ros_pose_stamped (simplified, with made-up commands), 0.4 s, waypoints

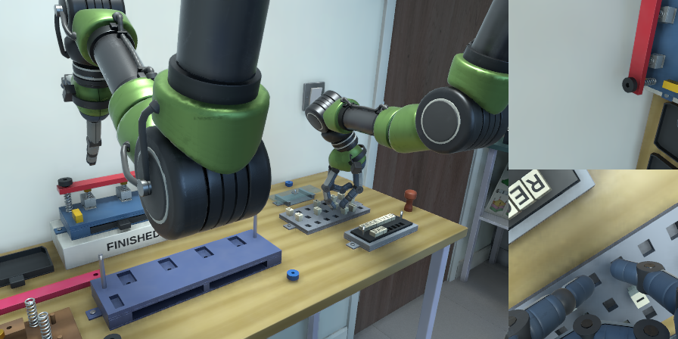R 487 -328 59, 1 9 -100, 46 89 8, 0, tips 0 -8 145, 12 21 146, -12 -22 98. L 637 221 302, 83 0 -55, -55 0 -83, 126, tips 0 75 145, 12 -74 147, -12 -74 147. Base. Camera -135 384 471, 77 -55 -34, -58 -82 2
right_pose: {position: {x: 0.4869, y: -0.3278, z: 0.0587}, orientation: {x: -0.235, y: -0.971, z: -0.043, w: 0.005}}
right_gripper: {position: 0.0000}
right_thumb: {thumb_x: 0.0000, thumb_y: -0.0079, thumb_z: 0.1449}
right_index: {index_x: 0.0115, index_y: 0.0214, index_z: 0.1463}
right_middle: {middle_x: -0.0115, middle_y: -0.0216, middle_z: 0.0979}
left_pose: {position: {x: 0.6370, y: 0.2210, z: 0.3023}, orientation: {x: -0.622, y: 0.623, z: -0.334, w: 0.336}}
left_gripper: {position: 0.1261}
left_thumb: {thumb_x: 0.0000, thumb_y: 0.0752, thumb_z: 0.1454}
left_index: {index_x: 0.0115, index_y: -0.0741, index_z: 0.1465}
left_middle: {middle_x: -0.0115, middle_y: -0.0741, middle_z: 0.1465}
base: {forward: 0.0000, left: 0.0000, turn_left: 0.000}

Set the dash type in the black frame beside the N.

right_pose: {position: {x: 0.5402, y: -0.3103, z: 0.0468}, orientation: {x: -0.227, y: -0.973, z: -0.034, w: 0.011}}
right_thumb: {thumb_x: 0.0000, thumb_y: -0.0077, thumb_z: 0.1448}
right_index: {index_x: 0.0115, index_y: 0.0213, index_z: 0.1463}
right_middle: {middle_x: -0.0115, middle_y: -0.0218, middle_z: 0.0982}
left_pose: {position: {x: 0.6363, y: 0.2217, z: 0.3024}, orientation: {x: -0.622, y: 0.623, z: -0.334, w: 0.336}}
base: {forward: 0.0000, left: -0.0008, turn_left: 0.000}
